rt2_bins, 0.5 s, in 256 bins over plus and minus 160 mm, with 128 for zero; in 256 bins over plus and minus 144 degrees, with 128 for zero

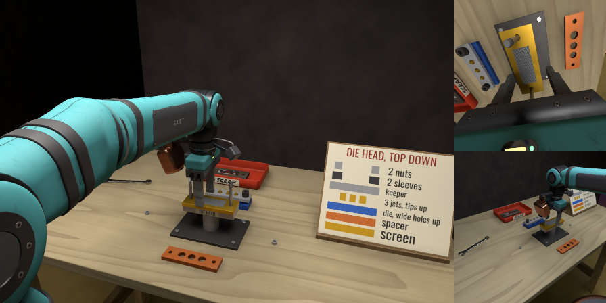R 469 -182 108, 1 -1 -100, -90 43 -1, 62. Base. Camera -254 -149 519, 92 -11 -38, -12 -99 0

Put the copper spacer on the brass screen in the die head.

0 64 157 109 128 128 128 111 128 128 128
